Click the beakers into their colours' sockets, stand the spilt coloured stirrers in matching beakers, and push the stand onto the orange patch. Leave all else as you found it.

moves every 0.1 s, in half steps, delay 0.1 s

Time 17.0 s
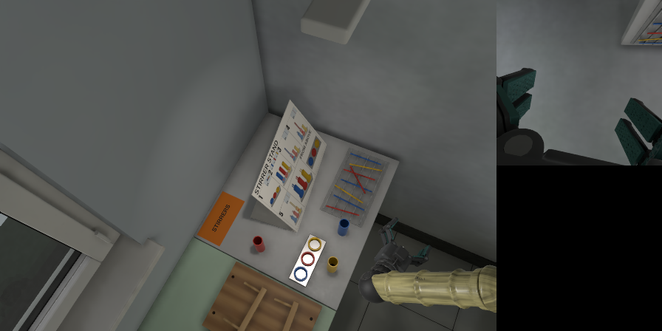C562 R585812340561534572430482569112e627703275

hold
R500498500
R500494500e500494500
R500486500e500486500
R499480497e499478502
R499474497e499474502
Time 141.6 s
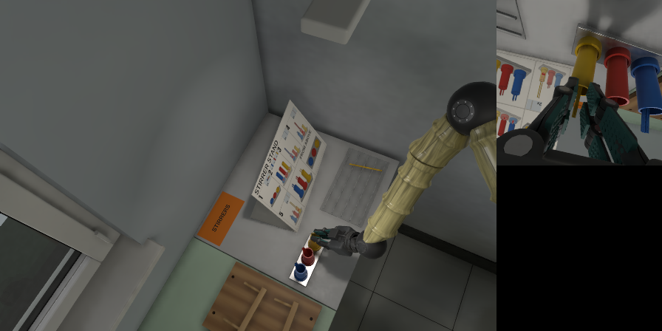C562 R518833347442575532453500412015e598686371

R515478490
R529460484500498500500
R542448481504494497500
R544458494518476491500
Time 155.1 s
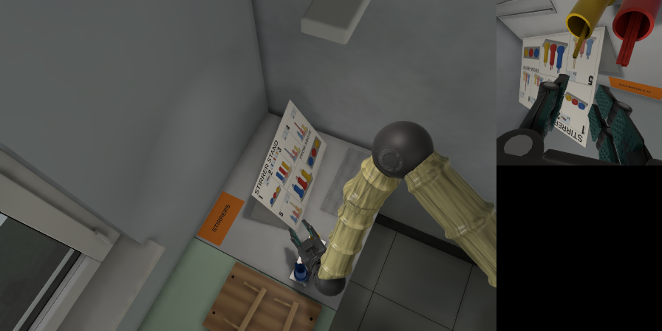C562 R498821349481549585409524465040e544689341

R429544515530560482500
R438548515525554479500
R448552522521548477500
R456554529516544474500
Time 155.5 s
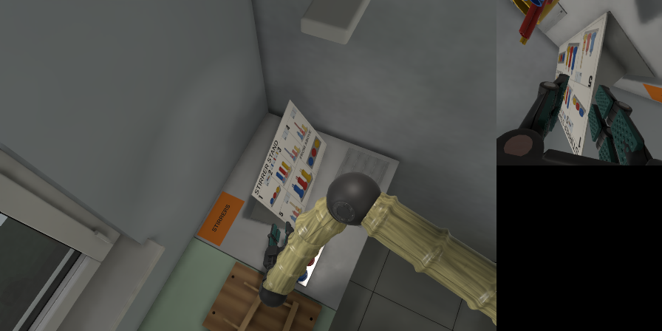C562 R485829353520533592408538506040e529707329

R473546533510532481500
R498530538506516489500
R516516542502504496500
R523512546
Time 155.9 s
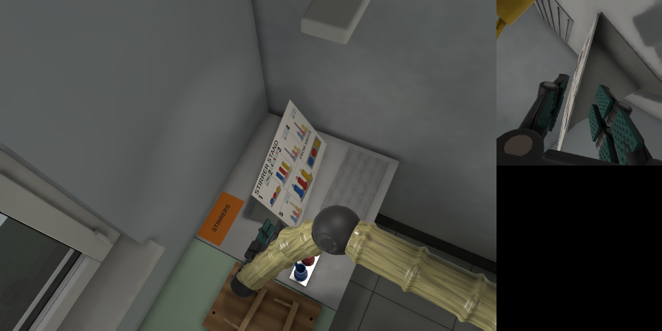C562 R480839360546521586419550531040e523729322

R522510541
R516508531
R510504519
hold
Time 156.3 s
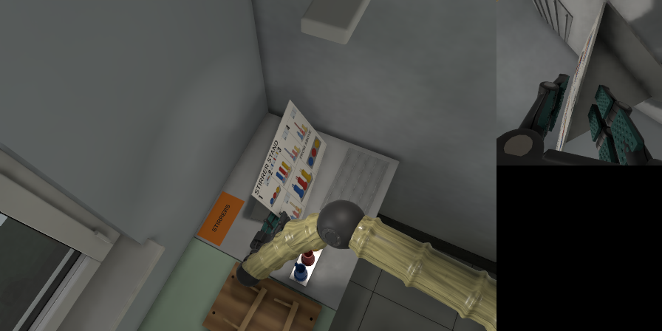C562 R484841369546521587419550531040e527730326

hold
hold
R501498498500500500460
R505496498
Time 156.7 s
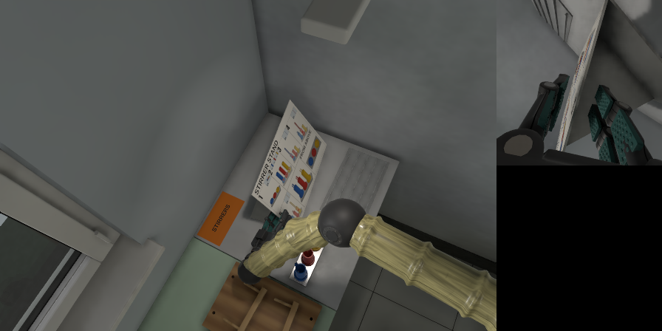C562 R485841370546521587419550531040e527730326

hold
hold
hold
R500500500500500500500
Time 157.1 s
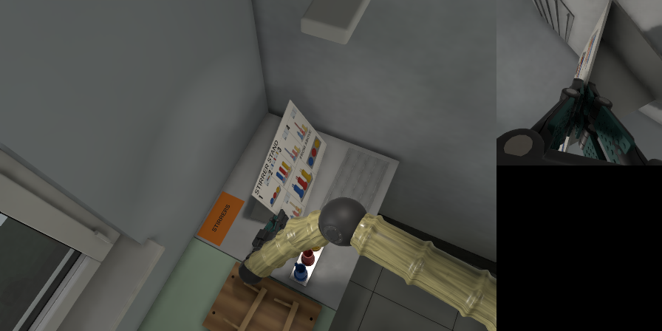C562 R485841369546521587419550531003e527729327

R502500505
R504500513
R510500528
R515500540
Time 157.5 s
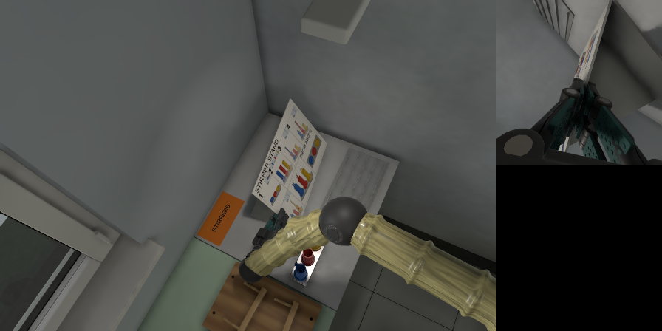C562 R486841371546521587419550531003e527729327

R519498546
R518498543
R513498532
R507498517
